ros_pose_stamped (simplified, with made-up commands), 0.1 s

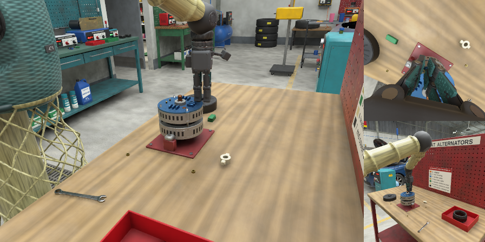R 788 -178 149, 0 0 -100, -11 -99 0, 9. Camera 802 -954 424, -10 90 -42, 100 9 -4
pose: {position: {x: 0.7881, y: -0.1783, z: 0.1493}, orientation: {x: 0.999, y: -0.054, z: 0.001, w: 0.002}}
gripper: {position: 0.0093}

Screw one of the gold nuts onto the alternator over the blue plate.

pose: {position: {x: 0.7865, y: -0.1837, z: 0.1480}, orientation: {x: 0.958, y: -0.286, z: 0.000, w: 0.001}}
gripper: {position: 0.0064}
